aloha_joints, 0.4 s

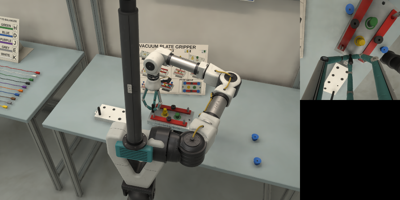R joints 98 23 -85 99 -84 95 81, 455 31 117, -3 1 -100, -100 9 3, 8, tips 0 -8 199, 10 6 199, -9 6 199. Torso joints 306. Base. Camera -662 -225 1246, 71 17 -68, 22 -98 -2
[1.704, 0.398, -1.487, 1.720, -1.469, 1.663, 1.419, 0.04, 0.000, -0.008, 0.199, 0.010, 0.006, 0.199, -0.009, 0.006, 0.199, 0.306, 0.000, 0.000, 0.000]

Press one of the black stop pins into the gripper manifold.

[1.710, 0.397, -1.482, 1.717, -1.461, 1.670, 1.418, 0.07, 0.000, -0.011, 0.199, 0.012, 0.008, 0.199, -0.011, 0.007, 0.200, 0.307, 0.000, 0.000, 0.000]
